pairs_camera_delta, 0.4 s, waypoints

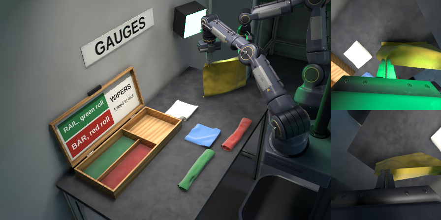R 410 -289 1673, 5 79 61, -98 16 -12, 2. L 234 -259 1657, 7 79 61, 98 -17 11, 2. Base. Camera 1068, -7 -79 -62

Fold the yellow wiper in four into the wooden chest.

R: position x=+7 y=-3 z=-56 rotation rx=-5.3 ry=+1.1 rz=-1.2 grip=-1 | L: position x=+4 y=-3 z=-57 rotation rx=-5.5 ry=+0.8 rz=-0.5 grip=-2 | base forward=+0 left=+0 turn_left=+0.0
